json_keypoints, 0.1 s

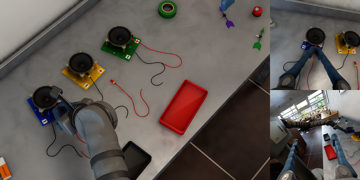R 388 -250 1095, 9 99 -8, 97 -10 -23, 124. L 745 120 832, 63 -18 -76, -28 -96 0, 3. Camera 335 503 1950, 20 -43 -88, -88 -48 3
{"right": {"points": [377.5, -369.2, 1104.5, 318.1, -242.6, 1111.2, 457.5, -257.4, 1078.0]}, "left": {"points": [669.9, 142.1, 922.3, 742.0, 109.3, 831.5, 748.5, 131.2, 831.6]}}

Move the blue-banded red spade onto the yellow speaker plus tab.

{"right": {"points": [377.4, -369.1, 1104.5, 318.0, -242.6, 1111.2, 457.3, -257.4, 1078.1]}, "left": {"points": [664.9, 142.7, 919.8, 737.4, 111.2, 829.0, 743.1, 130.6, 829.1]}}
